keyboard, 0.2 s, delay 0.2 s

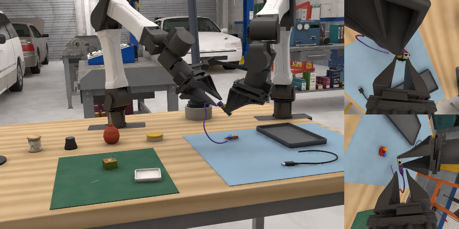R 119 215 1079, 63 69 -34, 61 -72 -33, 22. L 156 240 1076, -29 94 15, 44 -1 90, 24. Camera 341, -1 23 97, 100 3 0

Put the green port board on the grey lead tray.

R> a19 r8 w19 L> d17 r11 s4 k5 e12 j3 x4
